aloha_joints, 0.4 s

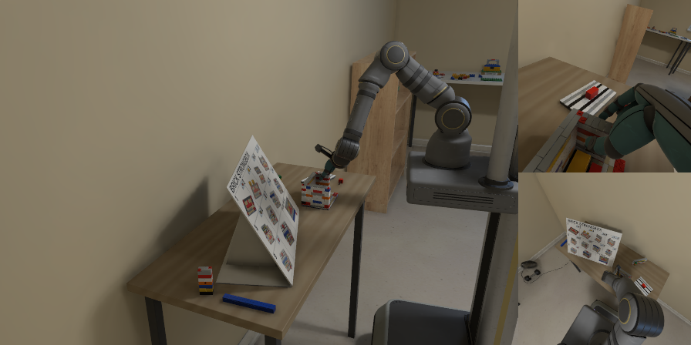R joints 3 43 30 120 94 -68 20, 456 15 74, 52 -11 -85, -16 -99 3, 16, tips 13 20 104, 13 60 106, 6 36 59. Torso joints 570. Base. Camera 225 1447 654, 29 -88 -37, -95 -30 -3
[0.058, 0.743, 0.519, 2.097, 1.637, -1.191, 0.347, 0.19, 0.013, 0.020, 0.104, 0.013, 0.060, 0.106, 0.006, 0.036, 0.059, 0.570, 0.000, 0.000, 0.000]

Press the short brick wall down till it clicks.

[0.069, 0.704, 0.533, 2.113, 1.659, -1.191, 0.324, 0.20, 0.013, 0.019, 0.104, 0.013, 0.059, 0.106, 0.006, 0.036, 0.062, 0.570, 0.000, 0.000, 0.000]
